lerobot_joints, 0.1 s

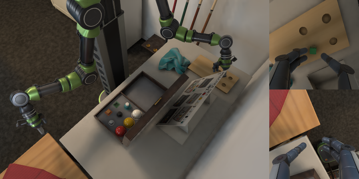R joints 102 10 101 41 -101 110, 62 -671 133, 0 0 -100, -94 34 0, 42, tips 0 -30 145, 12 29 146, -12 29 146. L joints 18 14 85 31 -74 127, 589 327 72, 0 0 -100, 83 -55 0, 35, tips 0 27 145, 12 -26 146, -12 -25 146. Torso joints 690. Base. Camera 683 -572 1120, -35 36 -86, 74 67 -3
{"right_j1.pos": 101.5, "right_j2.pos": 9.6, "right_j3.pos": 101.4, "right_j4.pos": 40.6, "right_j5.pos": -100.5, "right_j6.pos": 110.0, "right_grip.pos": 33, "right_thumb_x.pos": 0.0, "right_thumb_y.pos": -29.8, "right_thumb_z.pos": 145.4, "right_index_x.pos": 11.5, "right_index_y.pos": 29.1, "right_index_z.pos": 146.5, "right_middle_x.pos": -11.5, "right_middle_y.pos": 29.1, "right_middle_z.pos": 146.5, "left_j1.pos": 18.0, "left_j2.pos": 14.2, "left_j3.pos": 85.0, "left_j4.pos": 31.5, "left_j5.pos": -74.3, "left_j6.pos": 126.5, "left_grip.pos": 28, "left_thumb_x.pos": 0.0, "left_thumb_y.pos": 26.7, "left_thumb_z.pos": 145.2, "left_index_x.pos": 11.5, "left_index_y.pos": -25.6, "left_index_z.pos": 146.5, "left_middle_x.pos": -11.5, "left_middle_y.pos": -25.2, "left_middle_z.pos": 146.5, "t1.pos": 690.5, "forward.pos": 0.0, "left.pos": 0.0, "turn_left.pos": 0.0}

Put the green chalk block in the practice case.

{"right_j1.pos": 101.5, "right_j2.pos": 9.6, "right_j3.pos": 101.4, "right_j4.pos": 40.6, "right_j5.pos": -100.5, "right_j6.pos": 110.0, "right_grip.pos": 33, "right_thumb_x.pos": 0.0, "right_thumb_y.pos": -30.3, "right_thumb_z.pos": 145.0, "right_index_x.pos": 11.5, "right_index_y.pos": 29.4, "right_index_z.pos": 146.5, "right_middle_x.pos": -11.5, "right_middle_y.pos": 29.4, "right_middle_z.pos": 146.5, "left_j1.pos": 17.8, "left_j2.pos": 13.5, "left_j3.pos": 84.5, "left_j4.pos": 30.9, "left_j5.pos": -72.4, "left_j6.pos": 127.4, "left_grip.pos": 28, "left_thumb_x.pos": 0.0, "left_thumb_y.pos": 27.5, "left_thumb_z.pos": 145.4, "left_index_x.pos": 11.5, "left_index_y.pos": -25.6, "left_index_z.pos": 146.5, "left_middle_x.pos": -11.5, "left_middle_y.pos": -25.2, "left_middle_z.pos": 146.5, "t1.pos": 690.5, "forward.pos": 0.0, "left.pos": 0.0, "turn_left.pos": 0.0}
